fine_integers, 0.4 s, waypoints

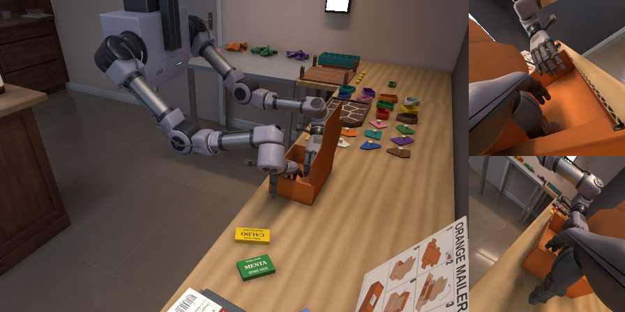R 594 -120 868, 1 14 -99, 3 99 14, 93, tips 15 -5 125, 25 100 126, 5 104 125, -16 100 121, -40 102 103. L 649 34 849, 7 -33 -94, -19 92 -34, 47, tips 15 -15 125, 23 -78 125, 5 -78 125, -14 -78 122, -35 -78 109. Base. Camera 900 -1032 1551, -40 76 -51, 89 46 0
59449,-11983,86804,430,31282,2217,9251,1473,-525,12452,2541,10037,12551,500,10415,12514,-1552,9975,12149,-3972,10201,10316,64859,3421,84889,-3052,30426,-5275,4743,1514,-1549,12469,2332,-7811,12489,500,-7772,12508,-1353,-7780,12200,-3464,-7838,10941,0,0,0

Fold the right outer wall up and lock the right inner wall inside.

59921,-13742,92520,2195,31060,3381,8956,1490,-452,12451,2543,9855,12550,500,10021,12512,-1576,9938,12153,-3956,9927,10448,63737,3598,88601,-2676,30526,-5312,5049,1486,-1321,12386,2375,-7805,12488,500,-7779,12479,-1372,-7787,12200,-3478,-7851,10940,-2,5,1
